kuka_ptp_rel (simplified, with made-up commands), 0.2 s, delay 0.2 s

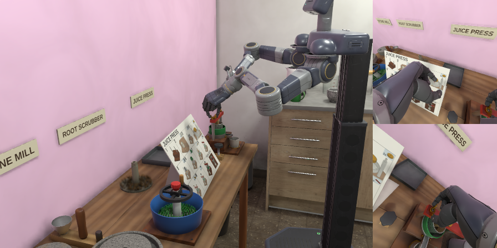R joints 28 93 -111 95 51 -65 93, 550 -107 214, 0 1 -100, 98 -18 0, 11, tips 6 29 124, 17 65 125, 7 44 69, -10 41 61, -22 40 55. L joints 38 74 -87 108 32 -77 114, 550 75 304, 29 -46 -84, -85 -53 0, 15, tips 15 -26 125, 15 -68 126, 6 -44 74, -10 -40 66, -21 -39 60. Torso joints 688. Base. Camera 400 1637 725, 16 -94 -30, -99 -16 -4

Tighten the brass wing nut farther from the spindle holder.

R: PTP_REL {A1 0.04, A2 -0.05, A3 0.05, A4 0.04, A5 -0.07, A6 0.54, A7 -0.52}
R: GRIP(0.0)
R: SET_thumb({thumb_x 0.0, thumb_y 1.8, thumb_z -0.1})
R: SET_index({index_x 0.5, index_y -1.6, index_z 0.0})
R: SET_middle({middle_x 0.0, middle_y 0.0, middle_z -1.7})
R: SET_ring({ring_x 0.2, ring_y 0.2, ring_z -1.3})
R: SET_little({little_x -0.4, little_y -0.2, little_z -1.3})
L: GRIP(15.2)
